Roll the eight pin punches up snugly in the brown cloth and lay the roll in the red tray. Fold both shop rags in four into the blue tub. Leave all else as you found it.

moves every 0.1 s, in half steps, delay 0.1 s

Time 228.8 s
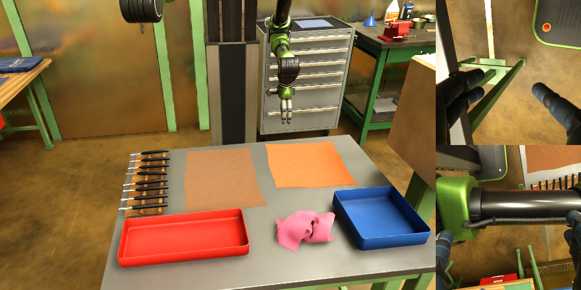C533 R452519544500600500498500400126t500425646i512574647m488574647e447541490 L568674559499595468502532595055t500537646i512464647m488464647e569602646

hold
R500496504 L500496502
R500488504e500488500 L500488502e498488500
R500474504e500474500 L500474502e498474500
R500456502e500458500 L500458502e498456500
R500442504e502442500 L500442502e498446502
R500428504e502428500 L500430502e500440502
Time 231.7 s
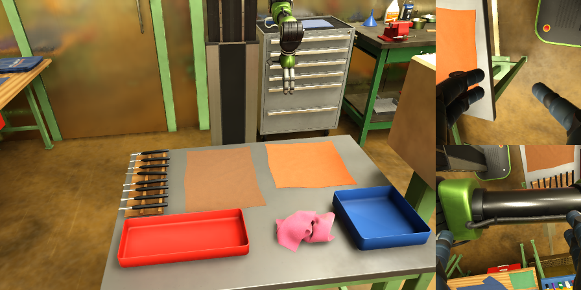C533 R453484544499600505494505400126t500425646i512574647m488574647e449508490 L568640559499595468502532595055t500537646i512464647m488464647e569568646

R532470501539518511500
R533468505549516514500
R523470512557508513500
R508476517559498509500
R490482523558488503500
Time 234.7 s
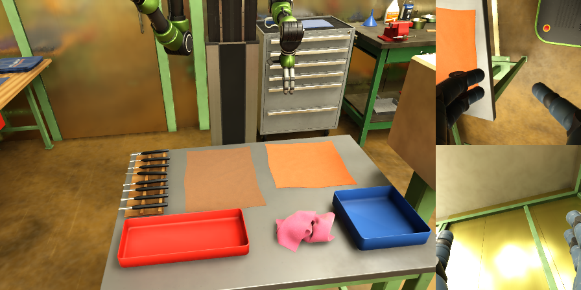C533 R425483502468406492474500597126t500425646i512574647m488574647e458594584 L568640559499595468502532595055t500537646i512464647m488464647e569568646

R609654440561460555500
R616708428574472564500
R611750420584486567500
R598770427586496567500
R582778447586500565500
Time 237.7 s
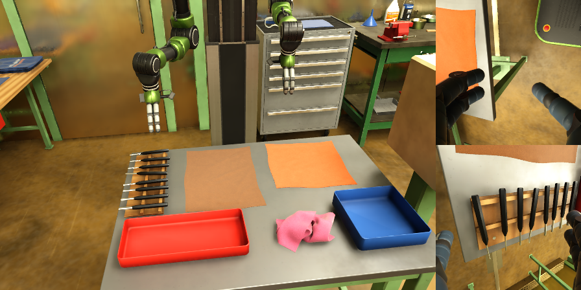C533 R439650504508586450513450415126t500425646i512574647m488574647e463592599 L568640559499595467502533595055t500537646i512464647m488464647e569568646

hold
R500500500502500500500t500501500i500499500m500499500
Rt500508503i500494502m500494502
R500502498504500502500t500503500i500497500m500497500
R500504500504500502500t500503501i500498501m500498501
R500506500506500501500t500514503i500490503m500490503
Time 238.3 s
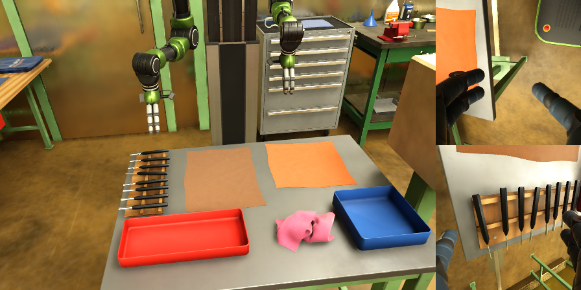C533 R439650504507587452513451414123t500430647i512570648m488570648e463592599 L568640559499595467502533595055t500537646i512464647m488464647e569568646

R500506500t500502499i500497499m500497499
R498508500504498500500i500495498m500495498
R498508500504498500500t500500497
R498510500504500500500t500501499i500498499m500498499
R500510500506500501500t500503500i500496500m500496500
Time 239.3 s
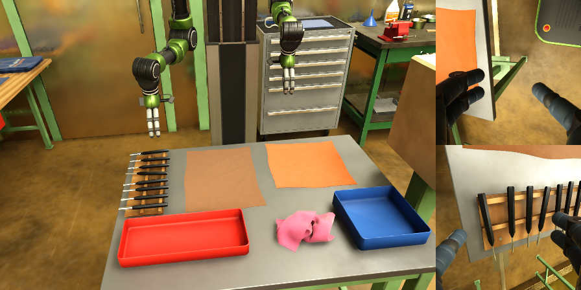C533 R438654504507590457514457411098t500442646i512557647m488557647e461593595 L568640559499595467502533595055t500537646i512464647m488464647e569568646

R498516500t500508500i500495500m500495500
R498514500504498500500t500504500i500495500m500495500
R498516502504498502500t500504500i500495500m500495500
R498516500504498502500t500504500i500495500m500495500
R498516500504500502500i500495500m500495500
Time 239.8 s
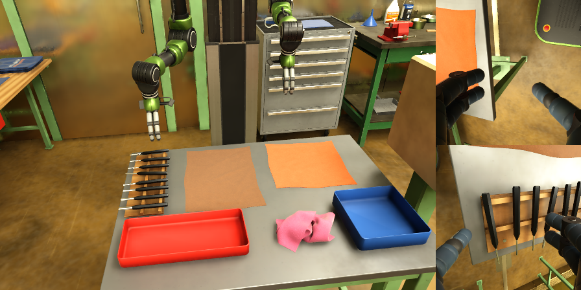C533 R438658505507592460515460410084t500448646i512550647m488550647e461593594 L568640559499595468502533595055t500537646i512464647m488464647e569568646

R498516500504500502500t500504500i500495500m500495500
R498514500506500501500t500504500i500495500m500495500
R498514502t500504500i500495500m500495500
R498514502506500499500t500504500i500495500m500495500
R498514502t500504500i500495500m500495500
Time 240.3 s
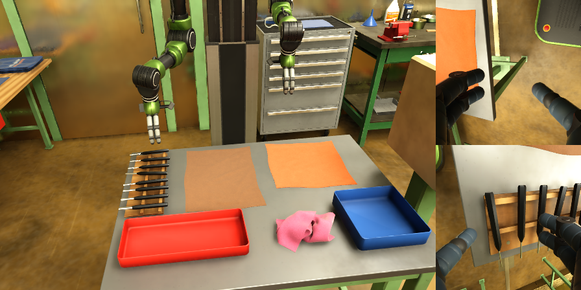C533 R438661505506593463515463408071t500455646i512542647m488542647e460593592 L568640559499595467502533595055t500537646i512464647m488464647e569568646

R498514500504500500500t500508500i500495500m500495500
R498514500504500502500t500504500i500495500m500495500
R500512500504500502500t500505500i500495500m500495500
R500510500504500502500t500505500i500495500m500495500
R500510502504500502500t500505500i500495500m500495500
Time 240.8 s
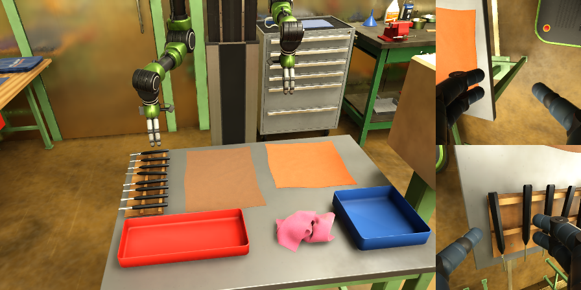C533 R437664505506594466516466407056t500462646i512535647m488535647e460593590 L568640559499595467502533595055t500537646i512464647m488464647e569568646

R498508502504500502500t500506500i500495500m500495500
R498508500504500500500t500506500i500495500m500495500
R500506500506500499500t500506500i500495500m500495500
R500506500t500506500i500495500m500495500
R500504500506498501500t500506500i500495500m500495500
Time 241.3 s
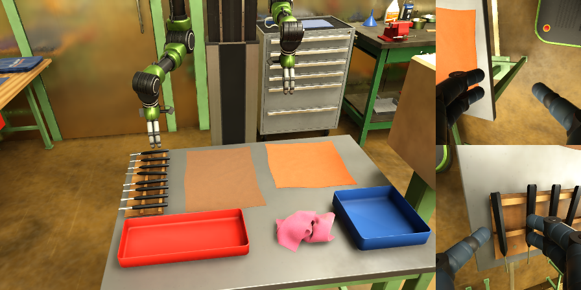C533 R437665505505595469516469406040t500471646i512528647m488528647e459593588 L568640559499595467502533595055t500537646i512464647m488464647e569568646

Rt500508498i500494499m500494499
Rt500517494i500487496m500487496
Rt500500499i500499500m500499500
Rt500495502
Rt500492503
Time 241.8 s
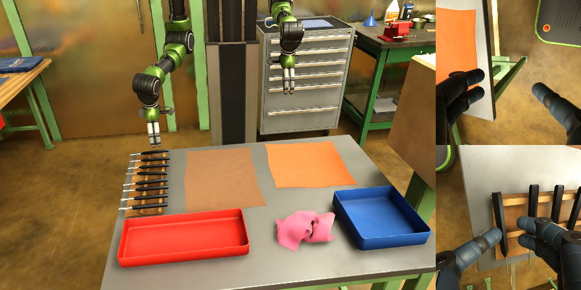C533 R437666505505596471517471406021t500481643i512519645m488519645e459594587 L568640559499595468502532595055t500537646i512464647m488464647e569568646

hold
hold
R500506500502500500500t500503500i500498500m500498500
R500512500504500500500t500508498i500494499m500494499
R500522500506500501500t500503499i500498500m500498500
R500528502506500501500t500498500
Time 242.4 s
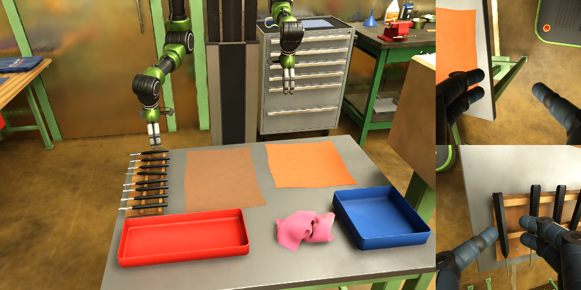C533 R437667505505596472517472405021t500481645i512519646m488519646e459594586 L568640559499595467502533595055t500537646i512464647m488464647e569568646

R502534502506500501500
R502534500506500501500t500498501i500501500m500501500
R502530500506500501500
R500524500506498501500
hold
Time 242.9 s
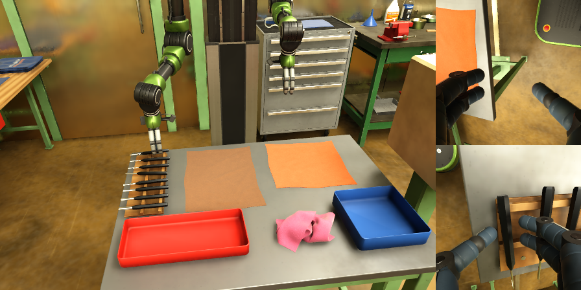C533 R437673505504597477517476404025t500478645i512520646m488520646e458594583 L568640559499595468502533595055t500537646i512464647m488464647e569568646

R500506500502500500500
hold
hold
hold
Rt500505500i500496500m500496500
hold
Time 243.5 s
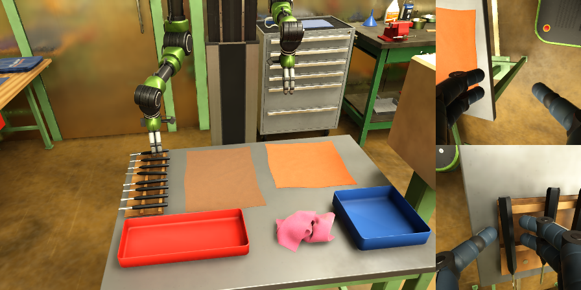C533 R437675505504597478517478404025t500478646i512520646m488520646e457594581 L568640559499595468502532595055t500537646i512464647m488464647e569568646

Rt500505500i500496500m500496500
Rt500505500i500496500m500496500
Rt500505500i500496500m500496500
Rt500505500i500496500m500496500
Rt500501500i500496500m500496500
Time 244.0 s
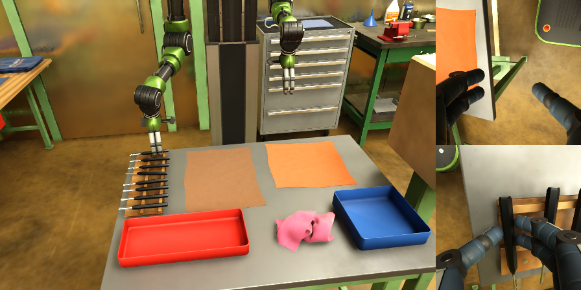C533 R437675505504597478517478404012t500486646i512515646m488515646e457594581 L568640559499595468502532595055t500537646i512464647m488464647e569568646

Rt500504498i500498499m500498499
Rt500510495i500494497m500493497
Rt500516492i500489495m500489495
hold
Ri500488495m500488495
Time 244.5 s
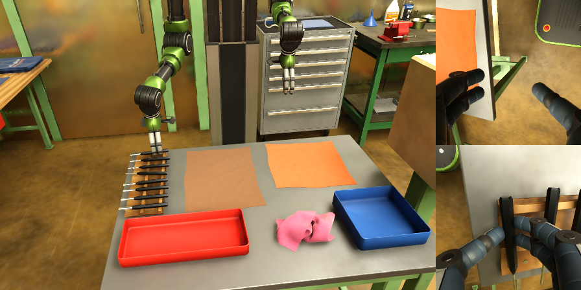C533 R437675505504598478517478404008t500488644i512514646m488514646e457594581 L568640559499595468502532595055t500537646i512464647m488464647e569568646

Rt500514494
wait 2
R500492500498500500500
R500484502496500498500
R502474502492500499500
R502468502492500499500
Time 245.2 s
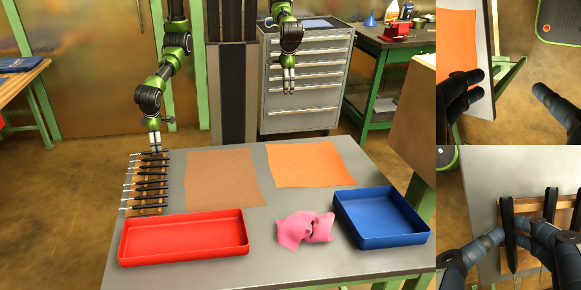C533 R437674505504597477517477404008t500488644i512513646m488514646e457594582 L568640559499595468502532595055t500537646i512464647m488464647e569568646

R502466502492500499500
R506468501492500499500
R518476496
R535482487496502500500
R562488475498504500500
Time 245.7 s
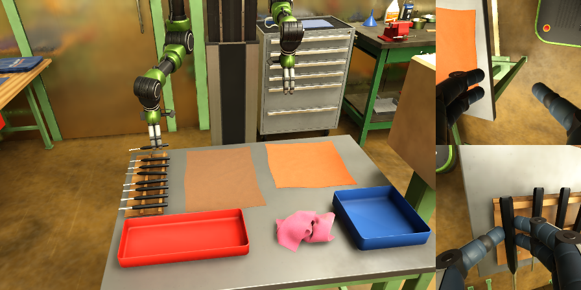C533 R438668505505596472517472406008t500488644i512513646m488514646e459594586 L568640559499595468502532595055t500537646i512464647m488464647e569568646

R589490462498506500500
R612492452498506498500
R628494445498506498500
R631496442
R631496442498504498500
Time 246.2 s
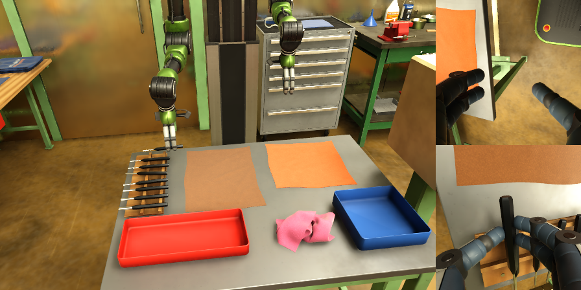C533 R455666498504595470514470405008t500488644i512513646m488513646e458594582 L568640559499595468502532595055t500537646i512464647m488464647e569568646

R628498445500504498500
R626500445502504498500
R627504443504504500500
R629508443504504500500
R626510443504504500500t500513495
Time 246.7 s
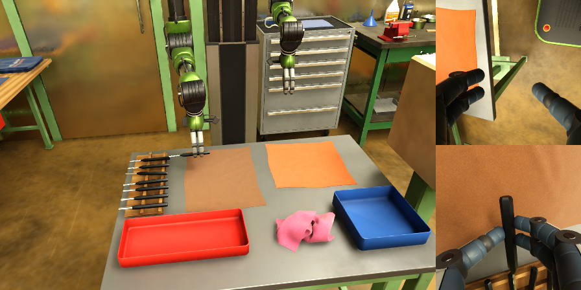C533 R480666486503596471511471405008t500488644i512513646m488513646e462592568 L568640559499595468502532595055t500537646i512464647m488464647e569568646

R616512448504504498500
R595512460504504498500
R574512471504504498500
R547512484
R528514494
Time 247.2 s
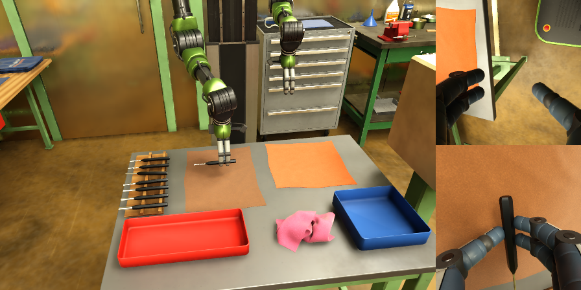C533 R502669476502596474508473404008t500488645i512513646m488513646e471587551 L568640559499595468502532595055t500537646i512464647m488464647e569568646

R514516499
R506518501
R504514500500500500500
R502512500
R502506502
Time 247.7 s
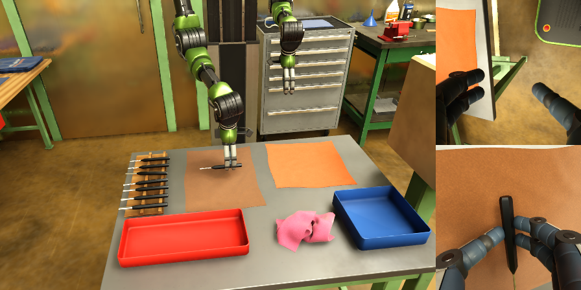C533 R506673475502597474507474404008t500488645i512513646m488513646e474585547 L568640559499595468502532595055t500537646i512464647m488464647e569568646

hold
hold
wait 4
R498498504
hold
hold
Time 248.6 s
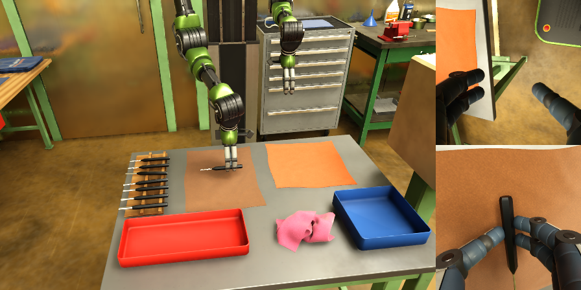C533 R506674475502597474507474404008t500488645i512513646m488513646e474584546 L568640559499595468502532595055t500537646i512464647m488464647e569568646

hold
hold
R498500500504500500500
R498504500508500501500
R500510498510500501500
R500514500512500501500
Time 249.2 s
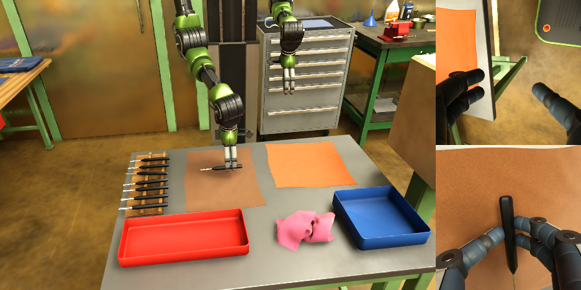C533 R506674475502597476507476403008t500488645i512513646m488513646e475584545 L568640559499595468502532595055t500537646i512464647m488464647e569568646

R500518500512500501500
R500518500512500501500
R498516500512500501500m500487494
R498510500512500501500
Rt500514494i500489496m500489496
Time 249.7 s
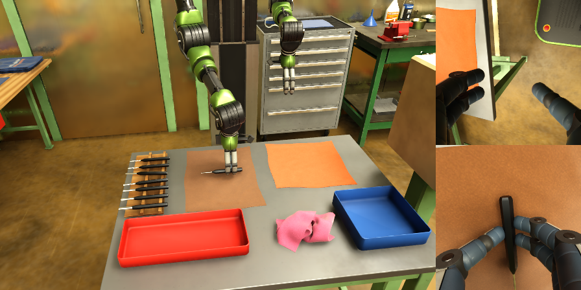C533 R506677475501599484507484402008t500488645i512513646m488513646e478579537 L568640559499595468502532595055t500537646i512464647m488464647e569568646

hold
R498506502
hold
hold
hold
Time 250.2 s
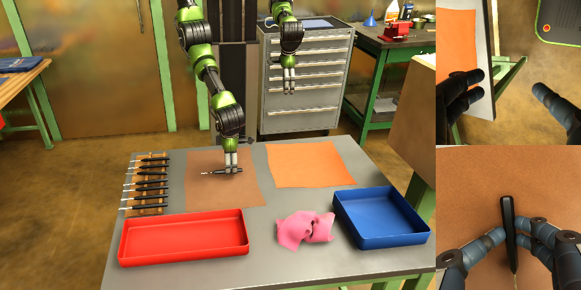C533 R506678475501599488507488401008t500489644i512514646m488514647e479576532 L568640559499595468502532595055t500537646i512464647m488464647e569568646

Rt500511495i500490496m500489496
Rt500503498i500496498m500496498
Rt500493501i500503500m500503500
Rt500490502i500505500m500505500
Rt500489502i500505500m500505500
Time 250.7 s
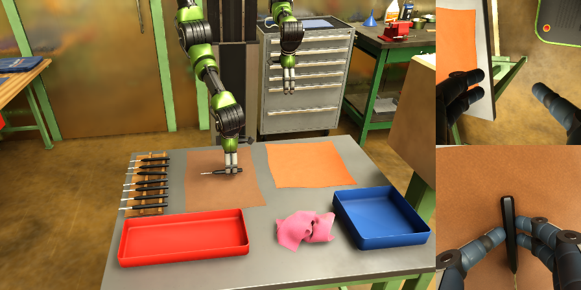C533 R506678475501599488507488401010t500488643i512516646m488516647e479575532 L568640559499595468502532595055t500537646i512464647m488464647e569568646

Rt500489503i500504500
Rt500489503i500502500
Rt500489503
Rt500489503
Rt500489503i500499500
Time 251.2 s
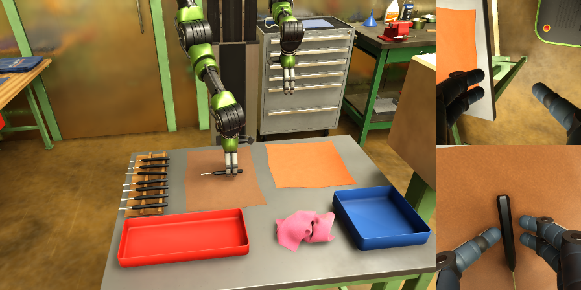C533 R507678474501599488507488401021t500482644i512521646m488521647e479575532 L568640559499595468502532595055t500537646i512464647m488464647e569568646

Rm500499500
Rt500490503
Rt500490503
hold
Rt500489503i500501500m500501500
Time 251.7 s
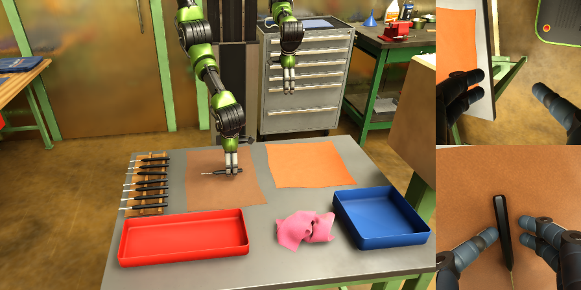C533 R507677474501599488507488401023t500479645i512520646m488520647e479575532 L568640559499595468502532595055t500537646i512464647m488464647e569568646

R497506508494500499500
R497500508488500499500
R495492510484500499500t500490503
R495482510482500500500t500491503
R495476508480500500500t500494502
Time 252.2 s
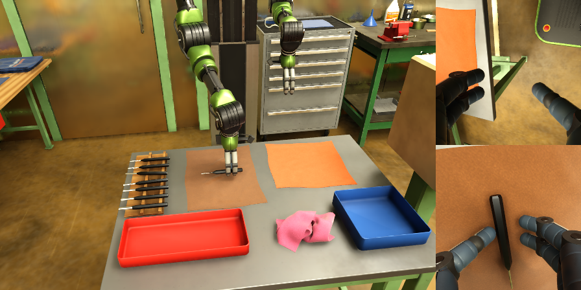C533 R507676474501599484507484402028t500475646i512521646m488521647e477579537 L568640559499595468502532595055t500537646i512464647m488464647e569568646

R493470507480500498500t500498501
R481468508t500506498
R465470513490498499500t500508497
R437472520t500507498
R412474526496498500500t500504499
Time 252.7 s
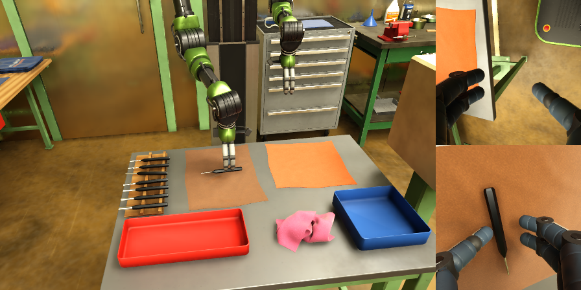C533 R504671476502596473507473404029t500475647i512521646m488521647e472586549 L568640559499595468502532595055t500537646i512464647m488464647e569568646

R388476530496500500500
R375478535496500500500
R371484535496500500500
R373488537496498500500
R375494535
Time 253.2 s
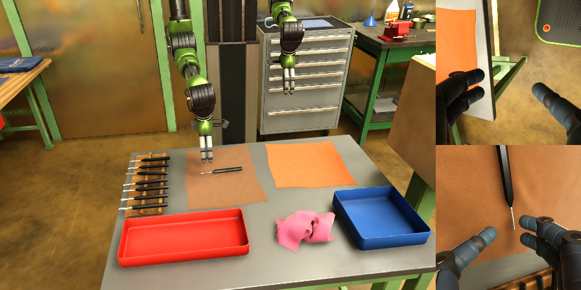C533 R483667481503595470508470405025t500478646i512521646m488521647e463591563 L568640559499595468502532595055t500537646i512464647m488464647e569568646

R377498535
R375502535500500502500
R373504535502500502500
R377506535
R386506532
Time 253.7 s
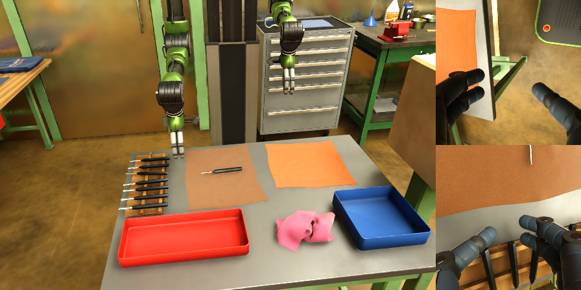C533 R458666488504595470509470405025t500478646i512521646m488521647e458593573 L568640559499595468502532595055t500537646i512464647m488464647e569568646

R406508526502498502500
R429508520
R455512512504498502500
R476514506504500504500
R488520501506500503500
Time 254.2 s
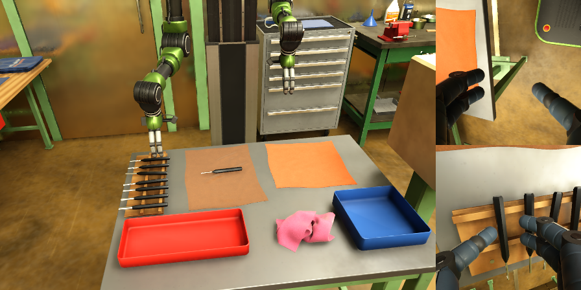C533 R440668492504596471510471405025t500478646i512521646m488521647e456593575 L568640559499595468502533595055t500537646i512464647m488464647e569568646

R496524500506502501500
R496526500506500501500
R498524500506500501500
R498520500506500501500
R500516500
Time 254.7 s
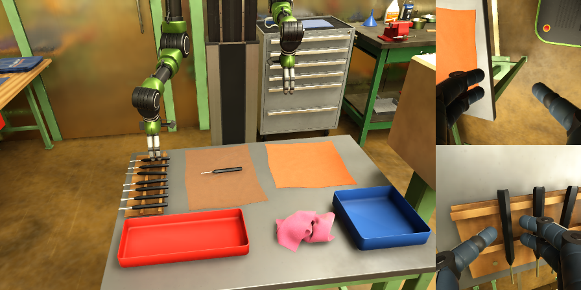C533 R438672493503597475510475404025t500478646i512521646m488521647e455593571 L568640559499595468502532595055t500537646i512464647m488464647e569568646

R500508500504500500500
R500504500
hold
hold
hold
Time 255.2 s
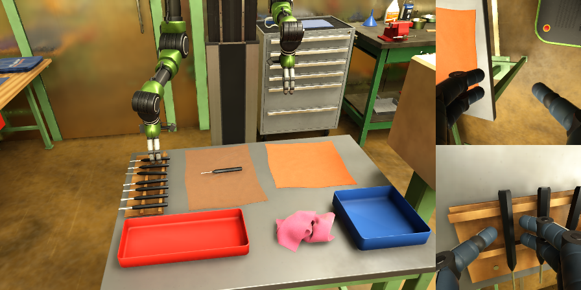C533 R438674492503597478510478403025t500478646i512521646m488521647e455592569 L568640559499595468502532595055t500537646i512464647m488464647e569568646

Rt500505500i500495500m500495500
hold
Rt500505500i500495500m500495500
Rt500505500i500495500m500495500
Rt500505500i500495500m500495500
Rt500505500i500495500m500495500
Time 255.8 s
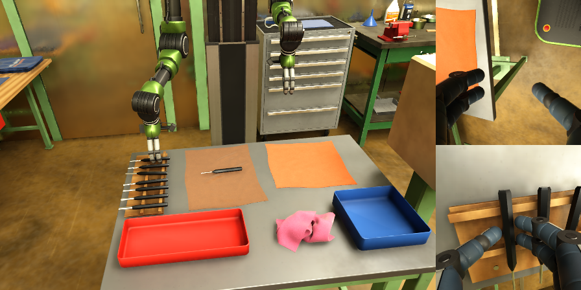C533 R438675492503597478510478403013t500484646i512515647m488515647e455592569 L568640559499595468502532595055t500537646i512464647m488464647e569568646

Rt500503499i500498499m500497499
Rt500509496i500494497m500493497
R500500502t500515493i500489495m500489495
Rt500516492i500488495m500488494
Ri500487495m500487495
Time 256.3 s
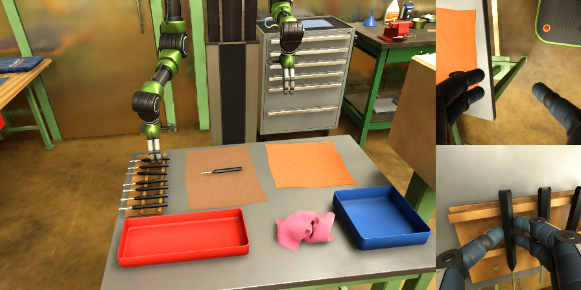C533 R438675493503597478510478403009t500487645i512513646m488513647e455592569 L568640559499595468502532595055t500537646i512464647m488464647e569568646

hold
Rm500486495
Rt500514494m500486494
hold
hold
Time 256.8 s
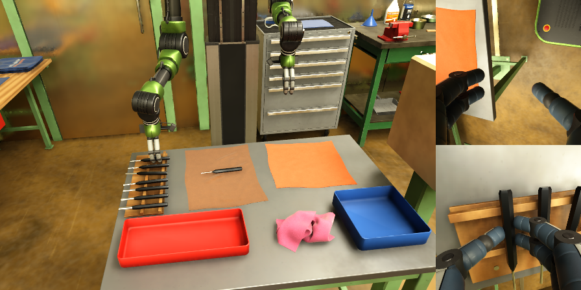C533 R438675493503597478510478403008t500488645i512513646m488513647e455592569 L568640559499595468502532595055t500537646i512464647m488464647e569568646

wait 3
R502498500
hold
hold
R500492502498500500500
R500484502494500501500
R500474502492500501500
R502468502492500499500
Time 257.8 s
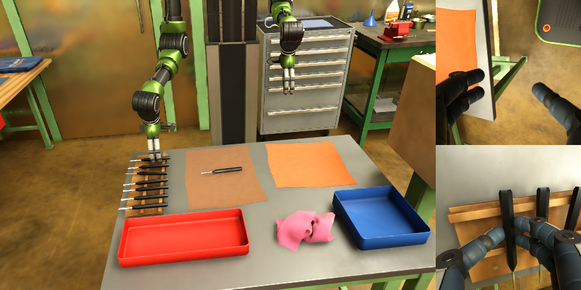C533 R438674492503597477510477403008t500488645i512513646m488513647e455593570 L568640559499595468502532595055t500537646i512464647m488464647e569568646

R502466502492500499500
R506468503492500499500
R516476501
R534482495
R559488491498498500500
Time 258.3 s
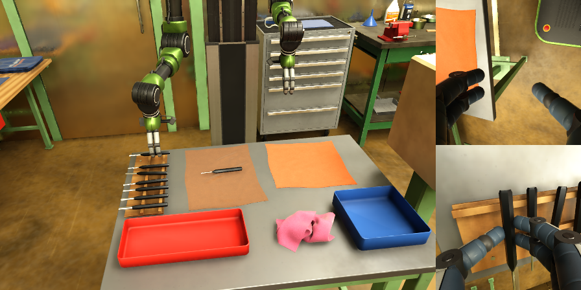C533 R439668492503596472510472405008t500488645i512513646m488513647e456593574 L568640559499595468502532595055t500537646i512464647m488464647e569568646

R585490487498498500500
R605492483
R619492482498498498500
R625494479498498498500
R623496481
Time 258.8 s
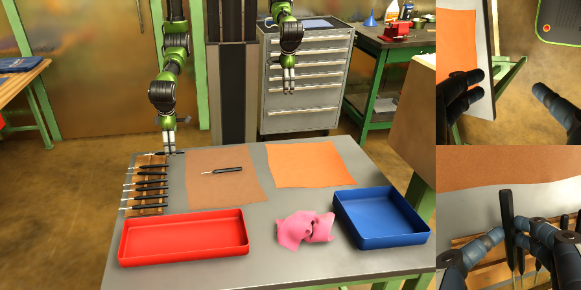C533 R455666490503596471511470405008t500488645i512513646m488513647e458593574 L568640559499595468502532595055t500537646i512464647m488464647e569568646

R621500479
R619502480
R621508479502498498500
R623512479
R621516479504498500500
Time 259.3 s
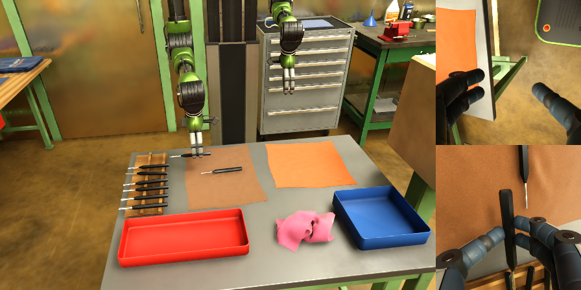C533 R480666485503595470511470405008t500488645i512513646m488513647e461592568 L568640559499595468502532595055t500537646i512464647m488464647e569568646

R611518482
R591518486504498500500
R567518490
R544518494
R524518498502500498500
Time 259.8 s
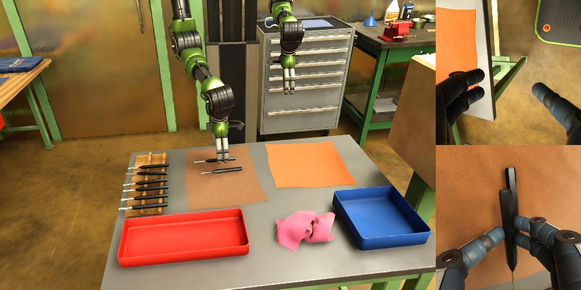C533 R500670482503596472513472405008t500488645i512513646m488513647e469589557 L568640559499595468502532595055t500537646i512464647m488464647e569568646

R510518501
R506516501502500500500t500513495i500486494m500485494
R504514502
R502512502502498500500
hold
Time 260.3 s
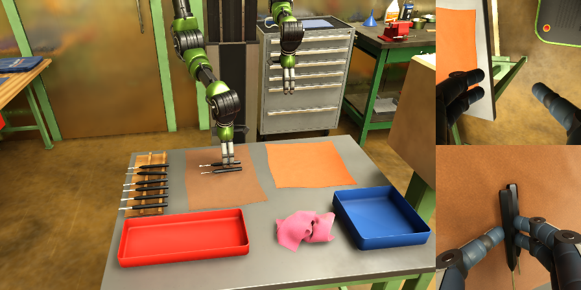C533 R504674481503596474513474404008t500487645i512513646m488513647e471588554 L568640559499595468502532595055t500537646i512464647m488464647e569568646

hold
hold
hold
hold
Rt500507497i500493497m500493497
Rt500499500i500499500m500499500
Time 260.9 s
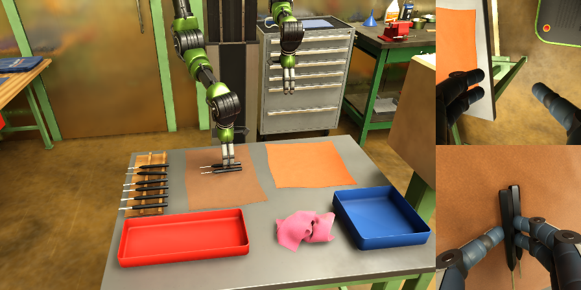C533 R504675481504597474513474404008t500487645i512513646m488512647e471587553 L568640559499595468502532595055t500537646i512464647m488464647e569568646

Rt500499500i500502500m500502500
Rt500498500i500503500m500503500
Rt500497500i500504500m500504500
Rt500495500i500504500m500505500
hold
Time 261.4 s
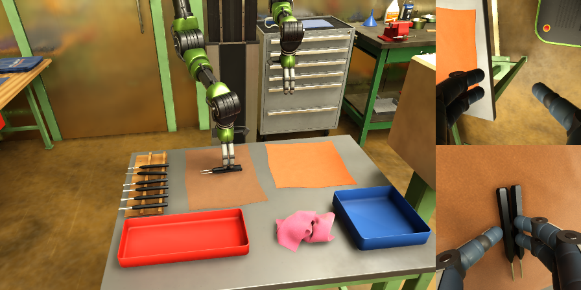C533 R504675481504597474513474404014t500484645i512516646m488515647e471587553 L568640559499595468502532595055t500537646i512464647m488464647e569568646

hold
Ri500501500
hold
hold
hold
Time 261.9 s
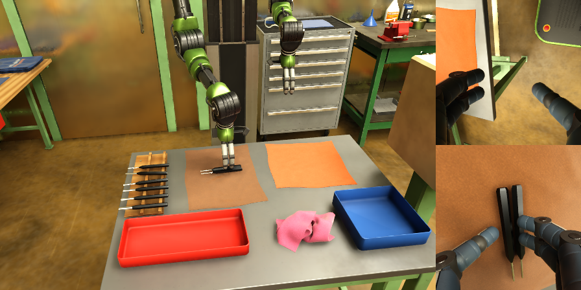C533 R504675481504597474513474404021t500480646i512519646m488519647e471587553 L568640559499595468502532595055t500537646i512464647m488464647e569568646

R498492502t500498500i500502500m500501500
R498482502498500500500
R496472502m500501500
R494468503
R482470502498502500500
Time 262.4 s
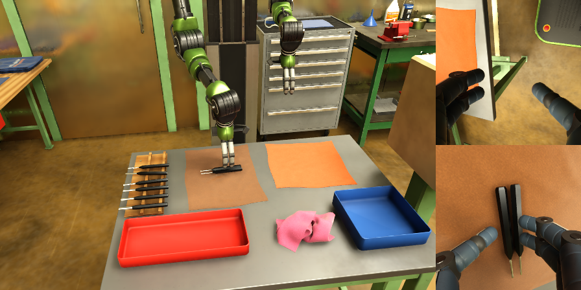C533 R504673481504596474513473405024t500478646i512520647m488520647e471588554 L568640559499595468502532595055t500537646i512464647m488464647e569568646

R466474501496502500500
R440478501
R416482503496502498500
R394484503
R382486504496502500500
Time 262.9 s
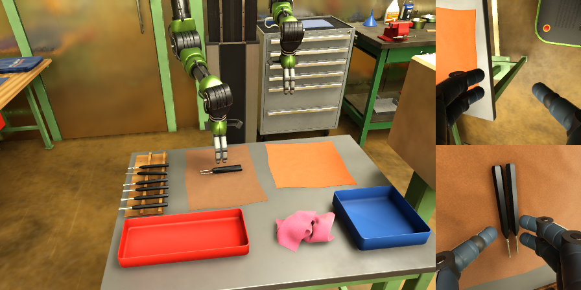C533 R496668481504596472512472405025t500478646i512521647m488520647e467590559 L568640559499595468502532595055t500537646i512464647m488464647e569568646

R378488503496502500500
R380492502
R380496502
R382498502
R380502502500502502500
